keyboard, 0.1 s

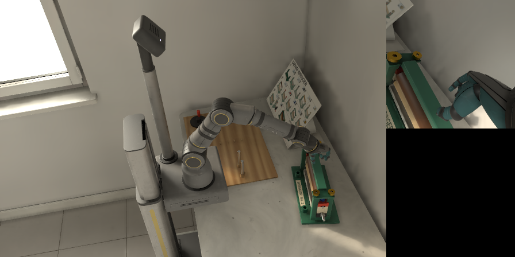R 383 1297 1154, 0 100 0, 97 0 25, 27, tips 12 12 104, 12 67 105, 5 36 62. Base. Camera 2283, -8 67 73, 99 12 0

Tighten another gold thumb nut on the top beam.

> a4 f2 w26 q4
